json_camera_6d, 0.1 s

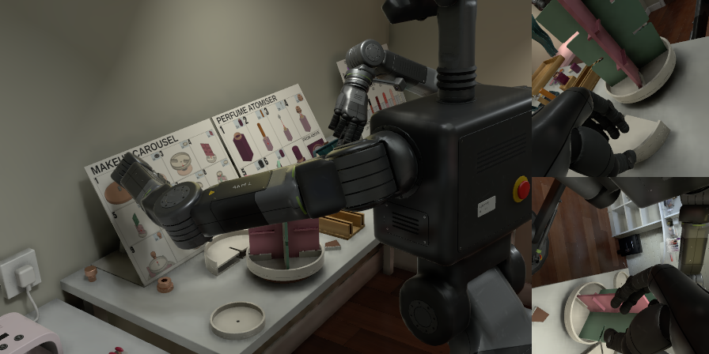R 176 -69 1446, -37 85 37, 1 40 -91, 26, tips 15 26 124, 23 67 126, 7 67 125, -10 40 66, -22 39 60. L -151 141 1450, 22 89 40, -96 27 -9, 22, tips 15 -28 125, 21 -65 125, 4 -65 125, -13 -66 122, -27 -68 110. Base. Camera 1524, -6 -93 -37
{"right": {"position": [0.176, -0.069, 1.446], "rotation": [0.929, 0.332, 0.161, 0.014, 0.404, -0.915], "gripper": 0.026, "thumb": [0.015, 0.026, 0.124], "index": [0.023, 0.067, 0.126], "middle": [0.007, 0.067, 0.125], "ring": [-0.010, 0.040, 0.066], "little": [-0.022, 0.039, 0.060]}, "left": {"position": [-0.151, 0.141, 1.450], "rotation": [0.185, 0.363, -0.913, -0.959, 0.272, -0.086], "gripper": 0.022, "thumb": [0.015, -0.028, 0.125], "index": [0.021, -0.065, 0.125], "middle": [0.004, -0.065, 0.125], "ring": [-0.013, -0.066, 0.122], "little": [-0.027, -0.068, 0.110]}, "base": [0.000, 0.000, 0.000]}

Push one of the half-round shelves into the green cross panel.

{"right": {"position": [0.176, -0.069, 1.447], "rotation": [0.930, 0.332, 0.161, 0.014, 0.404, -0.915], "gripper": 0.025, "thumb": [0.015, 0.027, 0.124], "index": [0.023, 0.066, 0.125], "middle": [0.007, 0.066, 0.125], "ring": [-0.010, 0.040, 0.066], "little": [-0.021, 0.039, 0.059]}, "left": {"position": [-0.146, 0.158, 1.459], "rotation": [0.176, 0.356, -0.918, -0.962, 0.262, -0.083], "gripper": 0.022, "thumb": [0.015, -0.028, 0.125], "index": [0.021, -0.065, 0.125], "middle": [0.004, -0.065, 0.125], "ring": [-0.013, -0.066, 0.122], "little": [-0.027, -0.068, 0.110]}, "base": [0.000, 0.000, 0.000]}
